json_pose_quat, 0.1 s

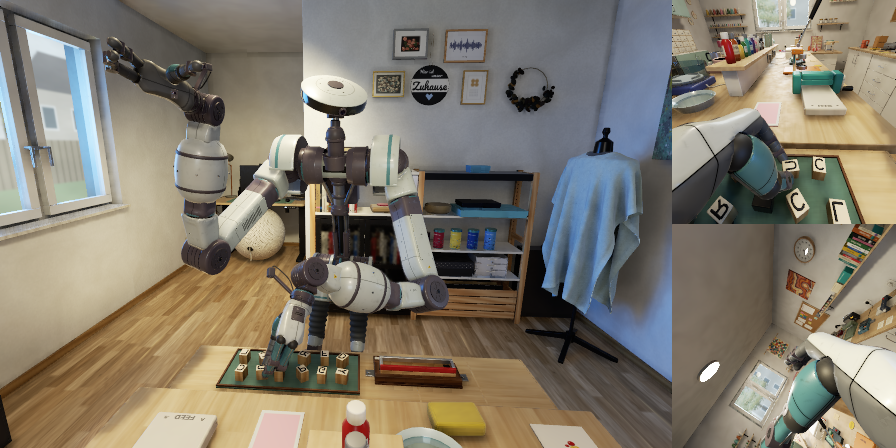R 704 -222 710, 75 64 16, 63 -77 12, 119, tips 21 -14 152, 30 130 154, 6 130 155. L 656 -39 19, 22 -43 -88, -90 -44 -1, 4, tips 21 -41 153, 24 -76 155, 9 -54 89. Base. Camera 1339 273 546, -95 -20 -22, -21 98 1
{"right": {"position": [0.704, -0.222, 0.710], "rotation": [0.222, -0.593, -0.260, -0.729], "gripper": 0.119, "thumb": [0.021, -0.014, 0.152], "index": [0.030, 0.130, 0.154], "middle": [0.006, 0.130, 0.155]}, "left": {"position": [0.656, -0.039, 0.019], "rotation": [0.129, 0.823, -0.511, 0.213], "gripper": 0.004, "thumb": [0.021, -0.041, 0.153], "index": [0.024, -0.076, 0.155], "middle": [0.009, -0.054, 0.089]}, "base": [0.000, 0.000, 0.000]}

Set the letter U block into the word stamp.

{"left": {"position": [0.656, -0.039, 0.036], "gripper": 0.000, "thumb": [0.023, -0.057, 0.148], "index": [0.026, -0.061, 0.150], "middle": [0.009, -0.054, 0.086]}}
